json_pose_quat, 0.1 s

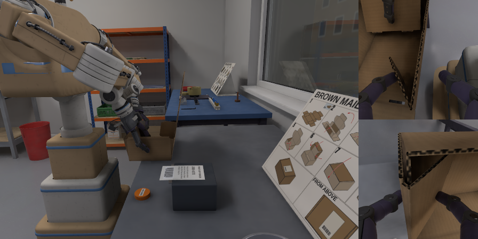R 325 -120 58, 43 18 -89, 2 98 21, 43, tips 0 -27 146, 0 33 148. L 249 51 58, 21 -71 -67, -98 -14 -15, 60, tips 0 39 146, 0 -38 146. Base. Camera 465 -898 364, -2 97 -26, 100 1 -3
{"right": {"position": [0.325, -0.120, 0.058], "rotation": [0.216, 0.035, 0.971, 0.099], "gripper": 0.043, "thumb": [0.000, -0.027, 0.146], "index": [0.000, 0.033, 0.148]}, "left": {"position": [0.249, 0.051, 0.058], "rotation": [0.209, 0.670, -0.622, 0.348], "gripper": 0.060, "thumb": [0.000, 0.039, 0.146], "index": [0.000, -0.038, 0.146]}, "base": [0.000, 0.000, 0.000]}

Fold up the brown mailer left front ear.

{"right": {"position": [0.325, -0.121, 0.051], "rotation": [0.213, 0.034, 0.972, 0.089], "gripper": 0.029, "thumb": [0.000, 0.001, 0.136], "index": [0.000, -0.012, 0.129]}, "left": {"position": [0.266, 0.085, 0.060], "rotation": [0.218, 0.676, -0.593, 0.379], "gripper": 0.059, "index": [0.000, -0.038, 0.147]}}
